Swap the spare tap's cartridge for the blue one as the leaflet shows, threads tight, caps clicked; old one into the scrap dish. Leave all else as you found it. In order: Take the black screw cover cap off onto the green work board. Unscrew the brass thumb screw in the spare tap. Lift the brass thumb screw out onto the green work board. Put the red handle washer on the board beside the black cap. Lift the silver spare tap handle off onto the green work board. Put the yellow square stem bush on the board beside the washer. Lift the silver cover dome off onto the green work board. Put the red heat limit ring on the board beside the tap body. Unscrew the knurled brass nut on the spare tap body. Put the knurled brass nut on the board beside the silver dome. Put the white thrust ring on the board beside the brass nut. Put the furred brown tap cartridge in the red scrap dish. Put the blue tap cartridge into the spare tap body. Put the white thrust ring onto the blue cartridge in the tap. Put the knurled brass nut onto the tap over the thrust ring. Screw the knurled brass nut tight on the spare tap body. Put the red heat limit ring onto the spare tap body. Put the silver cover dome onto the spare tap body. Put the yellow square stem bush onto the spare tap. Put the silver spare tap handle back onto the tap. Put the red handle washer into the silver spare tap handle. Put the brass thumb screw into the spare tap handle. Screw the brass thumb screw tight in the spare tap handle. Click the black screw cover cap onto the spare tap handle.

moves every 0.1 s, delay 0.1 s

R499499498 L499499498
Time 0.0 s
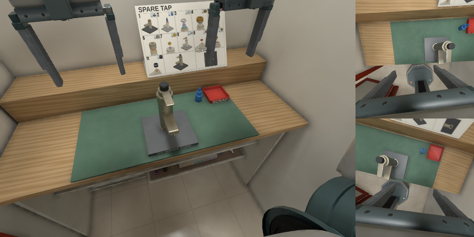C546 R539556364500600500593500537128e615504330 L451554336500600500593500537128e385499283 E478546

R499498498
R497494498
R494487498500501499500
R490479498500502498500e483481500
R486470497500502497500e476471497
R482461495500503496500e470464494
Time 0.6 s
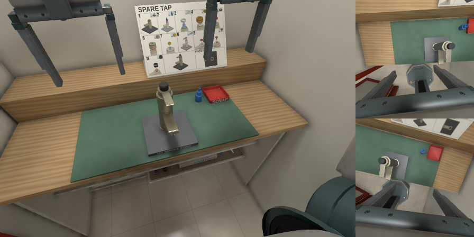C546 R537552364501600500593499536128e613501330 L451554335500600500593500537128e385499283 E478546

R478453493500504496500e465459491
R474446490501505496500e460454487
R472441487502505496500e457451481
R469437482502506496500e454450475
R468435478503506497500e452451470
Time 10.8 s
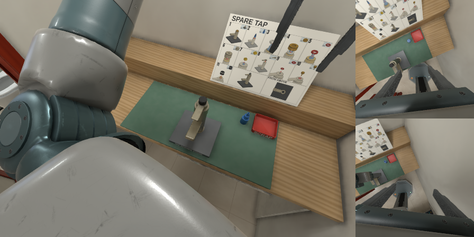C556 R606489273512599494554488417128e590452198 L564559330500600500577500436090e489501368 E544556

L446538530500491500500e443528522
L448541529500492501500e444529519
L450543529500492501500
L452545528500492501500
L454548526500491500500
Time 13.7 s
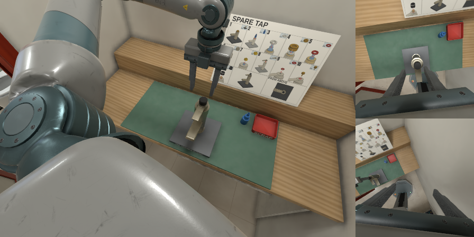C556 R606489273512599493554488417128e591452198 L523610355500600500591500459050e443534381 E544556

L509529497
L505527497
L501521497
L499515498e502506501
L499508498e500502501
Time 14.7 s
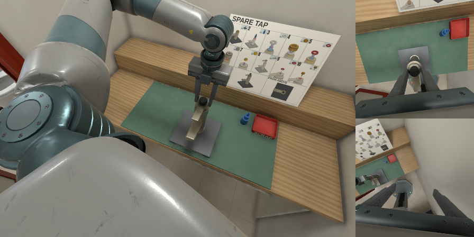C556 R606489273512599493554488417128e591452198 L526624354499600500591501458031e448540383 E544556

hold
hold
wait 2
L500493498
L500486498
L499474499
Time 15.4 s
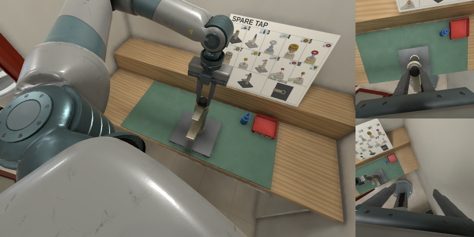C556 R606489273512599493554488417128e591452198 L526624354500600500591500458031e448540383 E544556

L497466501
L486469511
L472481522e462497493
L461500533e452506490
L454515538
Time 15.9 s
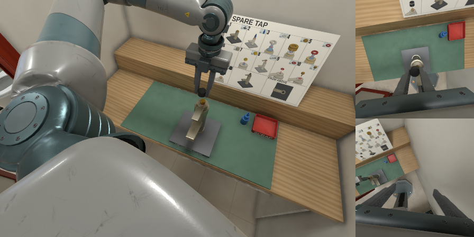C556 R606489273512599493554488417128e590452198 L522614357500600500591500458031e441536381 E544556

L453527539
L454533538
L456538537
L457540536
L459543534
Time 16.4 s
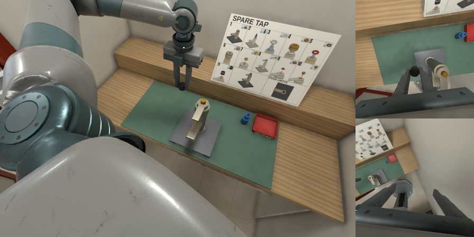C556 R606489274512599493554488417128e591452198 L504624373500600499591500458031e420544375 E544556

L460545533e473513486
L462548532
L463550530
L466553528
L469555525
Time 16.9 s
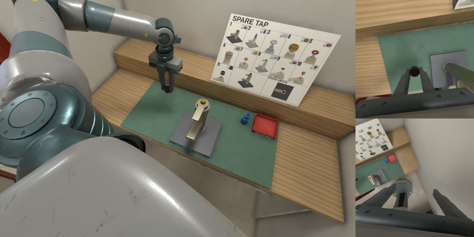C556 R606489273512599493554488417128e591452198 L488643388500600499591500458031e409550370 E544556

L474556521
L479557517
L486552511e513510507
L492544506
L496531502
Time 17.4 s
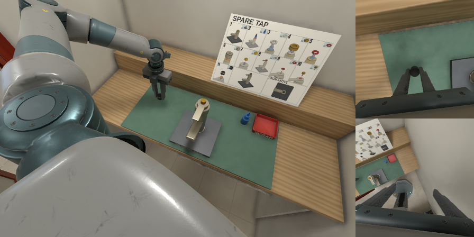C556 R606489273512599493554488417128e591452198 L477667397500600499591500458031e410556370 E544556

L499520499
L500510498
L500504498
hold
hold
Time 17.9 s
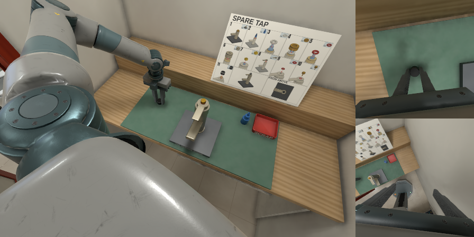C556 R606489273512599493554488417128e591452198 L476676397500600500591500458031e413558372 E544556

hold
L500500499500500500516
hold
hold
hold
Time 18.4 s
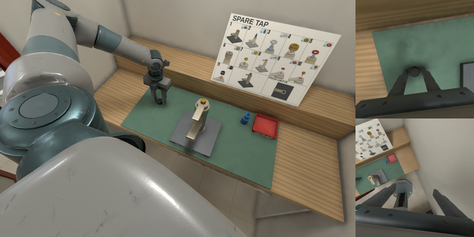C556 R606489274512599493554488417128e591452198 L476677397500600500591500458047e413558372 E544556

L500498498
hold
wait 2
L500489499
L501477499500501500500
L503459497500505500500
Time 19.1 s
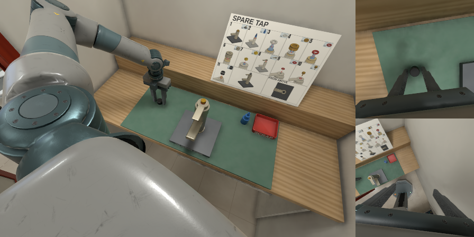C556 R606489273512599493554488417128e591452198 L476675397500600500591500458047e413558372 E544556

L506446493500510500500
L513438487500517500500
L518437482500522500488
L524438477500526500500
L528441474500528500500
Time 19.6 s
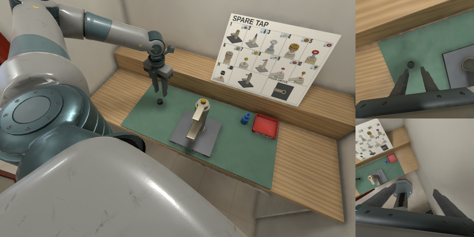C556 R606489273512599493554488417128e591452198 L481653394500600500581500441035e407553369 E544556

L532444471499529501500e514485507
L534446469499529501500e520483511
L537448467499529501500e526481514
L538450465500528500500e529482514
L540453464500528500500e532480515
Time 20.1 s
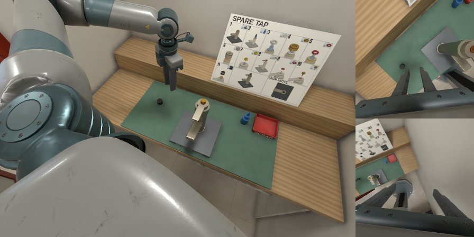C556 R606489273512599493554488417128e591452198 L496629380500600500547500412035e413546372 E544556

L541456462500528500500
L542459460499528500500
L544464459499529500500
L547472457499528500500
L547482457500528500500e560481514
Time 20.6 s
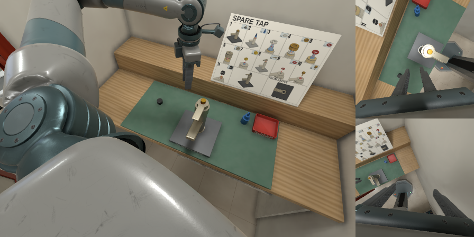C556 R606488274512599493554488417128e591452198 L512613367500600500511500401035e426539377 E544556

L540500463500524500500e555489511
L531515471500519500500
L518523481499511500500
L508521490
L502513496
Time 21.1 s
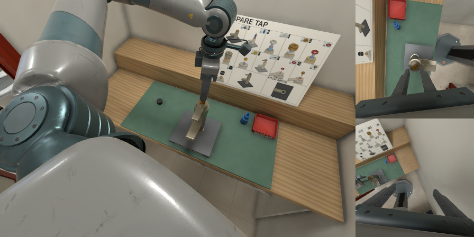C556 R606489273512599493554488417128e590452198 L526616354499600500483500401035e446535382 E544556

L500506498
hold
hold
hold
hold
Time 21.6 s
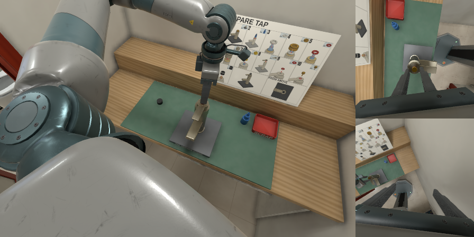C556 R606489273512599493554488417128e590452198 L526619354500600500482500402035e448537382 E544556

L500505499500501500500
L500510499501502500500
L499514499
L500512499
L500508498
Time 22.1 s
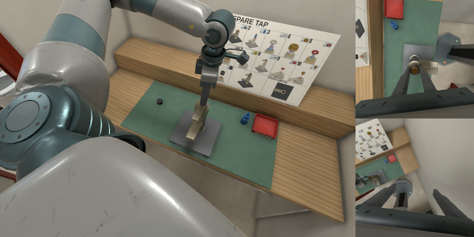C556 R606489273512599493554488417128e590452198 L526622354499600500481500402035e448539383 E544556

L500503498
hold
L500499499500500499465
hold
hold
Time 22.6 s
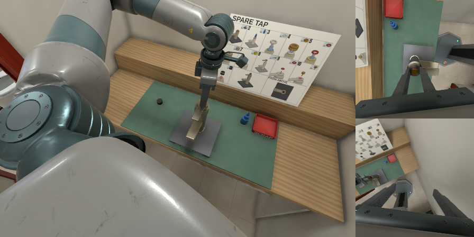C556 R606489273512599493554488417128e590452198 L526624354500600500481500402019e448540383 E544556

hold
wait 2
L500499498500477500500
L500499498500453500500e503498500
L500499498500435500500
L500499498500429500500
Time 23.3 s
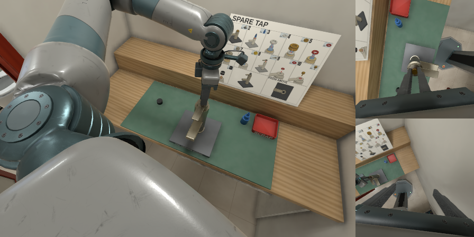C556 R606489273512599493554488417128e590452198 L526624354500600500511500401018e448540383 E544556

L500499498500428500500e502500500
L500499498499427500500
L500499497499427500500
L500499497500427500500e500500501
L500499497500427500500
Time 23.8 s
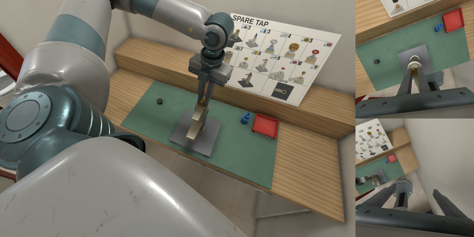C556 R606488273512599493554488417128e590452198 L526623354500600500587500450018e448539383 E544556

L500499497500428500500
L500499497500428500500e502499500
L501499497500427500500
L501499497500427500500
L501499497500427499500
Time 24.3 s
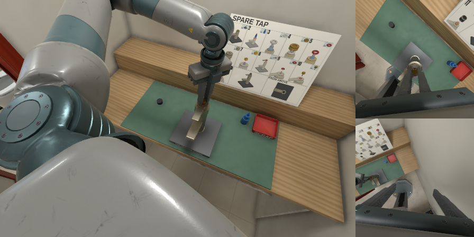C556 R606489273512599493554488417128e591452198 L526623354500600500586500550018e448539382 E544556

L501499497500427499500e501501500
L501499497500427499500
L501499498500427499500
L502499498500427499500e500500500
L502499498500427499500
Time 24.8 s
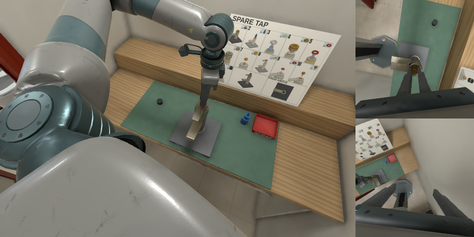C556 R606489273512599493554488417128e591452198 L526624354499600500499500600018e448540383 E544556

L502499498500427500500
L502499498500427500500e503499500
L501498499501427500500
L501498499501427500500
L501498499501427500500
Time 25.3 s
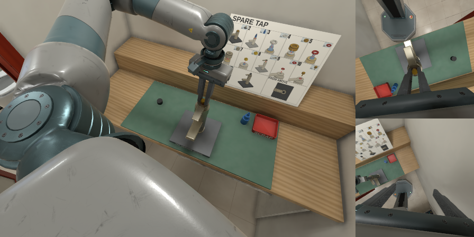C556 R606489274512599493554488417128e591452198 L526623354500600500412500548018e448540383 E544556

L501498499501427500500e503499500
L501498499500428500500
L501498499500428500500
L500498499500444500500
L500498499500466500500
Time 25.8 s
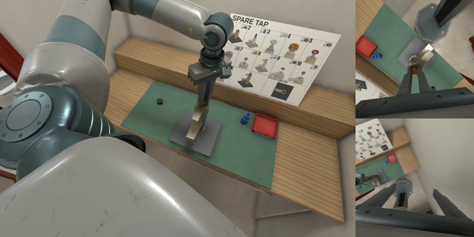C556 R606488274512599493554488417128e590452198 L526623354500600500414500448018e448540383 E544556

hold
hold
hold
hold
L500498499500500500514
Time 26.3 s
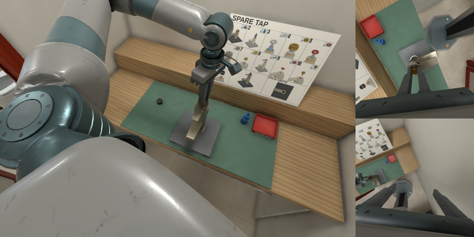C556 R606488273512599493554488417128e590452198 L526623354500600500433500425018e447541383 E544556

hold
hold
hold
L500500498500507501500e503497501
L500500498500529500500
L500499498500551500500
